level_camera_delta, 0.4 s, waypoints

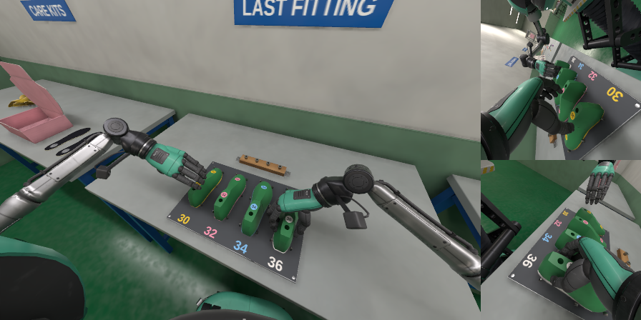R 115 441 184, -9 96 -25, -94 0 34, 38, tips 16 18 124, 22 71 126, 4 71 125, -12 70 122, -28 88 110. L -161 385 311, 39 90 20, -79 22 57, 70, tips 15 -4 125, 21 -89 126, 4 -89 125, -12 -90 122, -27 -91 108. Base. Camera 1355, -1 69 72, 100 1 0

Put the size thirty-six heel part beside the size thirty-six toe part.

R500508500500500500486t501531492i499483496m500491498r500495499l500501500 L500500500500500500501t500500500i500500500m500500500r500500500l500500500 B500500500
